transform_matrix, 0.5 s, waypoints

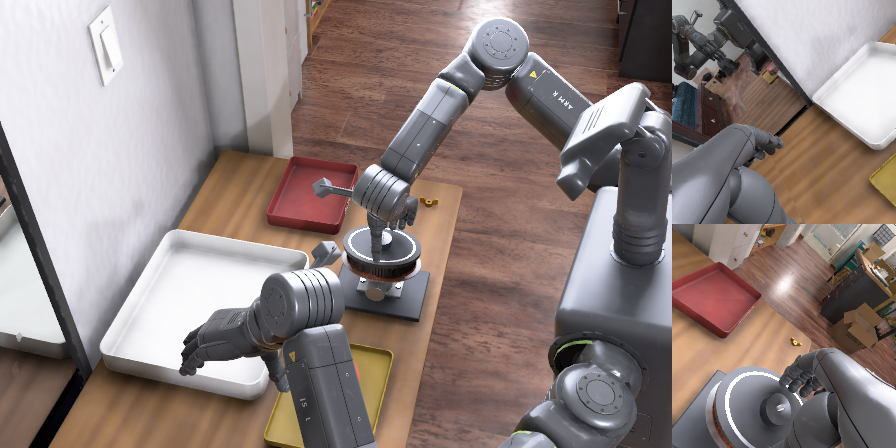R 461 -127 148, 0 0 -100, 17 -99 0, 71, tips 15 -4 124, 21 82 125, 4 83 125, -12 84 122, -27 85 109. L 474 335 314, 0 0 -100, -100 0 0, 96, tips 15 12 123, 21 -106 124, 4 -106 125, -13 -107 122, -28 -104 102. Base. Camera 94 845 1153, 31 -66 -68, -91 -42 -1
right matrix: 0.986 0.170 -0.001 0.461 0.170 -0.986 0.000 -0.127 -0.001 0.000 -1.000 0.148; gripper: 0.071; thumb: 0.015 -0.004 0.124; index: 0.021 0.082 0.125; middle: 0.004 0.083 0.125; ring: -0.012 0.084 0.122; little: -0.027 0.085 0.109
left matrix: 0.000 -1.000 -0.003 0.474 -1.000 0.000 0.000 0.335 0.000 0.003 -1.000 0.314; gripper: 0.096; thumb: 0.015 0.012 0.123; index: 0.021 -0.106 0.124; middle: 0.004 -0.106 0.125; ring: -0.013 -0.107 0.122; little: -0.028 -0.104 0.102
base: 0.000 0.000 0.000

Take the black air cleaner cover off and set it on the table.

right matrix: 0.987 0.161 0.001 0.461 0.161 -0.987 0.000 -0.126 0.001 0.000 -1.000 0.144; gripper: 0.031; thumb: 0.015 0.020 0.124; index: 0.021 0.066 0.125; middle: 0.004 0.066 0.125; ring: -0.012 0.067 0.122; little: -0.028 0.068 0.109
left matrix: 0.000 -1.000 -0.002 0.475 -1.000 0.000 0.001 0.334 -0.001 0.002 -1.000 0.314
